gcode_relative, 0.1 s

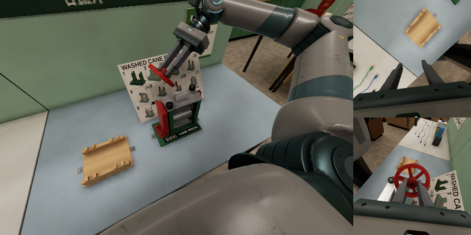R 508 -172 1131, -12 77 -63, 98 19 4, 31. L 362 328 1128, 0 0 -100, -63 -78 0, 63. Base. Head -26 52. Camera 122 -32 1379, 55 -26 -80, -43 -90 0

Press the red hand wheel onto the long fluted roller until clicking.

T1 G91 G1 X-7.7 Y-21.1 Z7.1 A2.3 B0.6 C-0.7 S0.0
